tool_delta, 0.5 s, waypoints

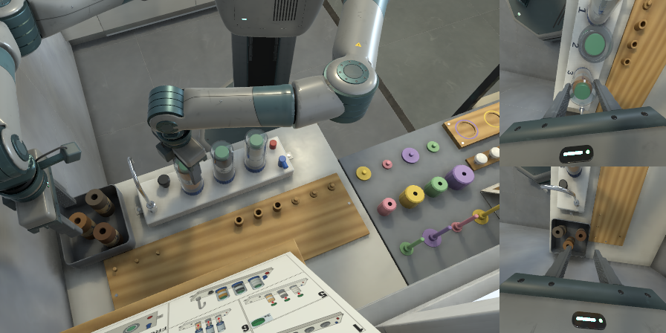R -346 723 230, 0 100 0, 38 -1 -93, 56. L -141 835 387, 0 100 0, 69 0 -72, 58. Base. Camera 964, 1 90 43, 100 -1 0

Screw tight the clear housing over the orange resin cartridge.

R500500500 L501499500500500503514 B500500500
